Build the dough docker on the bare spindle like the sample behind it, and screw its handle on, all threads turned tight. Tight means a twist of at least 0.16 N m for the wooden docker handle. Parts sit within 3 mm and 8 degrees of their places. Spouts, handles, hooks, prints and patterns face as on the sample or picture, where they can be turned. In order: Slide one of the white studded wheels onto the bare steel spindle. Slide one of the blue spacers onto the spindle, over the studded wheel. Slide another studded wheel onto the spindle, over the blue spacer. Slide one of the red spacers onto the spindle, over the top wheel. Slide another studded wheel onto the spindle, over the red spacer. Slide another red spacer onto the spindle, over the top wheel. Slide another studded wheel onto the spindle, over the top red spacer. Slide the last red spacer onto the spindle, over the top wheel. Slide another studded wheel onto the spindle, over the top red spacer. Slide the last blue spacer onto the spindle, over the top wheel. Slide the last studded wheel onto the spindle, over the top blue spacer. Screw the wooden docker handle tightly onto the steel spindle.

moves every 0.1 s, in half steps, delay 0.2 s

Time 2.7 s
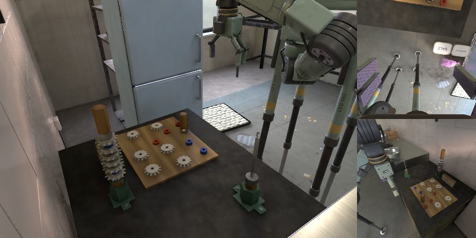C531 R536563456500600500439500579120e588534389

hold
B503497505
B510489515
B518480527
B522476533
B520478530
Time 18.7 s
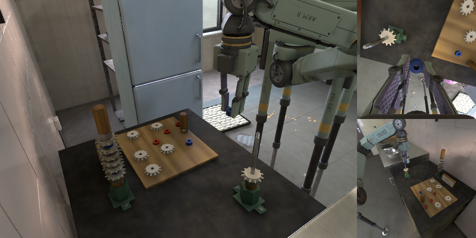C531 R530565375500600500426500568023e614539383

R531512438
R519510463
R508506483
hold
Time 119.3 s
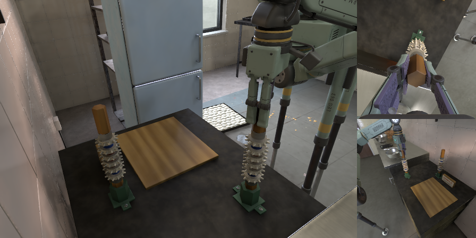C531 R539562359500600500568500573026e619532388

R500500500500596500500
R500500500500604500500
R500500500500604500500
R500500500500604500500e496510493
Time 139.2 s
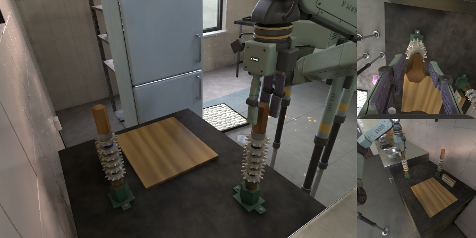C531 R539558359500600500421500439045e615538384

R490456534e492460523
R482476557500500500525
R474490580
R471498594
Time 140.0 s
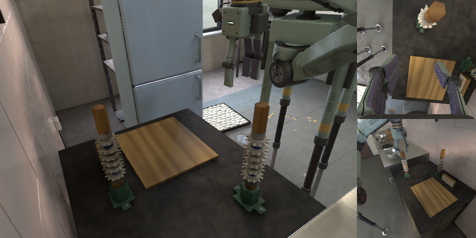C531 R530548386500600499421500439070e612526390

R486500544
R495500523e493502496
R497500509
hold
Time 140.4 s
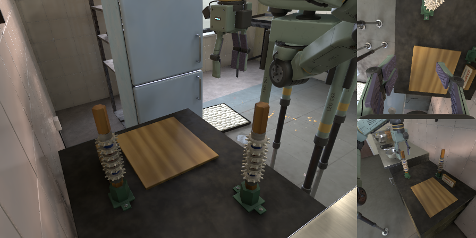C531 R527548397500600500421500439070e609524391

hold
hold
hold
hold
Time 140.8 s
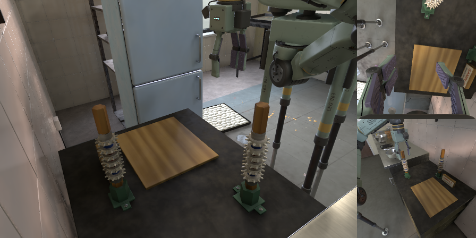C531 R527548397500600500421500439070e609524391

hold
hold
hold
hold
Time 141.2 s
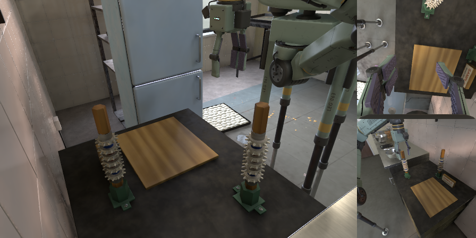C531 R527548397500600500421500439070e609524391

hold
hold
hold
hold
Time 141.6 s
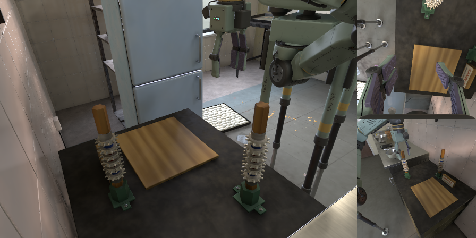C531 R527548397500600500421500439070e609524391

done
